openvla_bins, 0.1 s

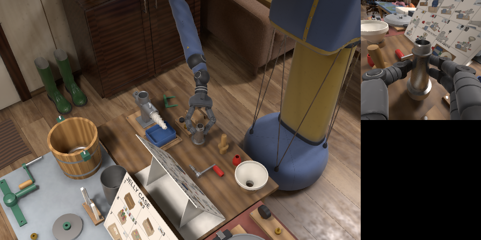R 87 46 1941, -6 95 -30, -100 -6 -1, 31, tips 0 -27 176, 15 24 178, -15 27 177. Base. Camera 1621, -3 -65 -76

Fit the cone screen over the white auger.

125 130 125 141 123 127 26 128 128 128 128 128 128 128 128 128 128 128 128
